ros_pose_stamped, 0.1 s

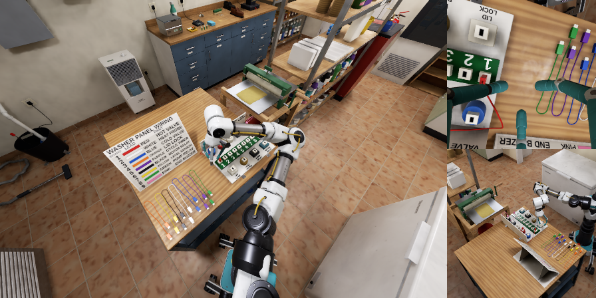R 372 -463 160, 3 14 -99, 72 68 12, 45, tips 0 -29 199, 25 14 199, -25 14 199. Base. Head -71 56. Camera 180 -78 901, 18 -53 -83, -95 -32 0
pose: {position: {x: 0.3724, y: -0.4630, z: 0.1602}, orientation: {x: -0.391, y: -0.918, z: -0.071, w: 0.015}}
gripper: {position: 0.0447}
thumb: {thumb_x: 0.0000, thumb_y: -0.0286, thumb_z: 0.1993}
index: {index_x: 0.0249, index_y: 0.0142, index_z: 0.1991}
middle: {middle_x: -0.0251, middle_y: 0.0144, middle_z: 0.1991}
base: {forward: 0.0000, left: 0.0000, turn_left: 0.000}
head: {pan: -1.246, tilt: 0.975}

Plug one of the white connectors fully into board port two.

pose: {position: {x: 0.3869, y: -0.4024, z: 0.1574}, orientation: {x: -0.535, y: -0.830, z: -0.121, w: 0.099}}
gripper: {position: 0.0444}
index: {index_x: 0.0251, index_y: 0.0145, index_z: 0.1991}
middle: {middle_x: -0.0249, middle_y: 0.0143, middle_z: 0.1990}
base: {forward: -0.0001, left: -0.0002, turn_left: 0.000}
